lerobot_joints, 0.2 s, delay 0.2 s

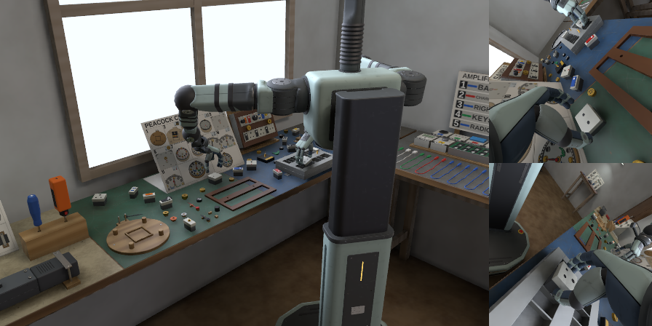R joints 98 -4 20 74 -19 -39 -104, 434 15 57, 0 -1 -100, -55 83 -1, 40, tips 14 15 103, 21 67 106, 5 67 105, -9 36 47. L joints 98 80 46 90 24 -24 -122, 417 413 71, 0 0 -100, -65 76 0, 58, tips 13 -4 104, 20 -75 105, 6 -74 105, -8 -34 55. Torso joints 817. Base. Camera -1217 537 800, 91 -14 -40, -16 -99 -2
{"right_j1.pos": 98.2, "right_j2.pos": -4.4, "right_j3.pos": 19.6, "right_j4.pos": 73.9, "right_j5.pos": -18.8, "right_j6.pos": -39.1, "right_j7.pos": -103.6, "right_grip.pos": 49, "right_thumb_x.pos": 13.9, "right_thumb_y.pos": 14.7, "right_thumb_z.pos": 103.2, "right_index_x.pos": 20.6, "right_index_y.pos": 67.2, "right_index_z.pos": 105.5, "right_middle_x.pos": 5.4, "right_middle_y.pos": 67.2, "right_middle_z.pos": 105.4, "right_ring_x.pos": -8.5, "right_ring_y.pos": 36.0, "right_ring_z.pos": 47.1, "left_j1.pos": 98.4, "left_j2.pos": 79.6, "left_j3.pos": 45.8, "left_j4.pos": 90.2, "left_j5.pos": 23.6, "left_j6.pos": -23.7, "left_j7.pos": -122.4, "left_grip.pos": 72, "left_thumb_x.pos": 12.9, "left_thumb_y.pos": -3.9, "left_thumb_z.pos": 104.4, "left_index_x.pos": 20.2, "left_index_y.pos": -75.0, "left_index_z.pos": 105.0, "left_middle_x.pos": 5.7, "left_middle_y.pos": -74.4, "left_middle_z.pos": 105.3, "left_ring_x.pos": -8.4, "left_ring_y.pos": -33.7, "left_ring_z.pos": 55.3, "t1.pos": 816.7, "forward.pos": 0.0, "left.pos": 0.0, "turn_left.pos": 0.0}

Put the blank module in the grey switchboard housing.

{"right_j1.pos": 97.3, "right_j2.pos": -3.7, "right_j3.pos": 19.6, "right_j4.pos": 73.1, "right_j5.pos": -19.1, "right_j6.pos": -40.0, "right_j7.pos": -103.8, "right_grip.pos": 31, "right_thumb_x.pos": 15.9, "right_thumb_y.pos": 46.8, "right_thumb_z.pos": 94.2, "right_index_x.pos": 18.4, "right_index_y.pos": 45.7, "right_index_z.pos": 100.6, "right_middle_x.pos": 5.1, "right_middle_y.pos": 47.5, "right_middle_z.pos": 98.8, "right_ring_x.pos": -8.5, "right_ring_y.pos": 35.3, "right_ring_z.pos": 47.3, "left_j1.pos": 98.6, "left_j2.pos": 79.6, "left_j3.pos": 45.8, "left_j4.pos": 90.2, "left_j5.pos": 23.8, "left_j6.pos": -23.7, "left_j7.pos": -122.3, "left_grip.pos": 72, "left_thumb_x.pos": 12.9, "left_thumb_y.pos": -3.7, "left_thumb_z.pos": 104.4, "left_index_x.pos": 20.1, "left_index_y.pos": -75.0, "left_index_z.pos": 104.9, "left_middle_x.pos": 5.6, "left_middle_y.pos": -74.4, "left_middle_z.pos": 104.7, "left_ring_x.pos": -8.4, "left_ring_y.pos": -33.7, "left_ring_z.pos": 55.4, "t1.pos": 815.8, "forward.pos": 0.0, "left.pos": -0.1, "turn_left.pos": 0.0}
